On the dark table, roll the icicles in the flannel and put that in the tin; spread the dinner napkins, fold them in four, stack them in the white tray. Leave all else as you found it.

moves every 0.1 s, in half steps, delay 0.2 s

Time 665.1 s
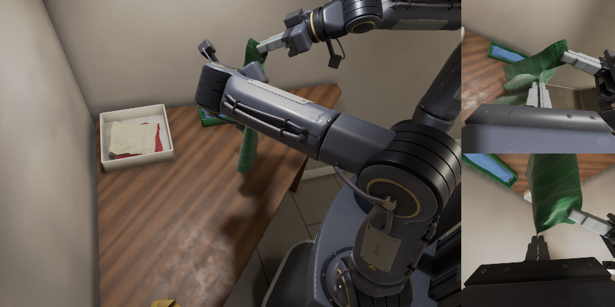C552 R520611419423558527465497406002e643579412 L516623401531557576579440512003e557576305

hold
hold
hold
hold
L499500494498500501540
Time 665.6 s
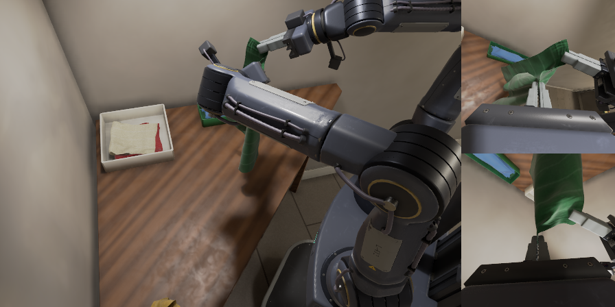C552 R520611419422556528467500406002e644580412 L517623401531557577579440513003e557576305

L497500495498500501540
L497500495498498501540
R504498503 L497500495498498501540
L499500494498500501540
hold
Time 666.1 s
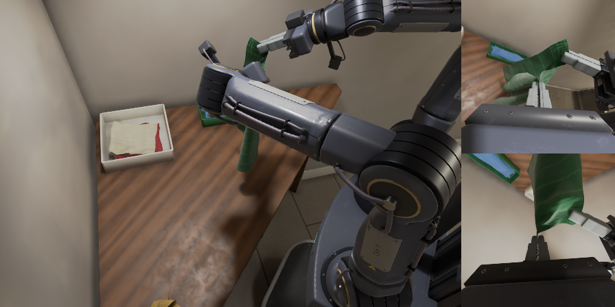C552 R520611419422556528466500406002e644580412 L517623401531557576579440513006e557576305

L503498501500500500500
hold
hold
hold
hold
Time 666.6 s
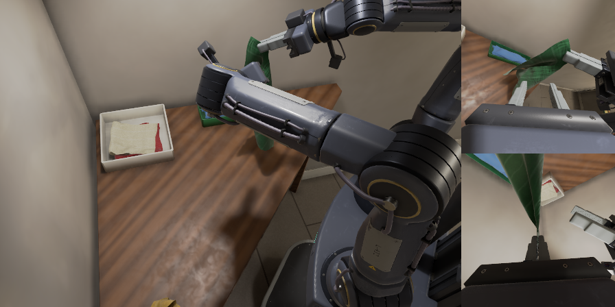C552 R520611420422556528466500406002e644580411 L516623401531557576579440514046e557576305

hold
hold
L499500489503502501500
L494502473507504505500
L487506457513508507500
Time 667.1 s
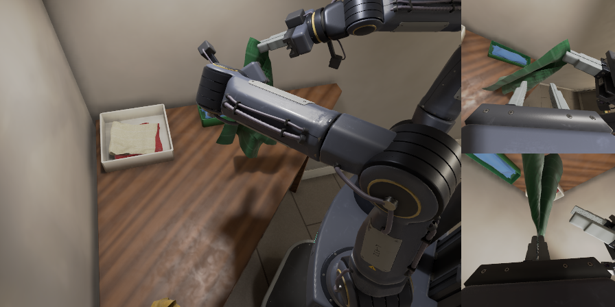C552 R520611419422556528466500406002e644580412 L516623401531557576579440514046e557576305

L483508445518510508500
L482518443521512509500
L485534444522512511500
L490550453521510513500e486504496
L497564465522510515500
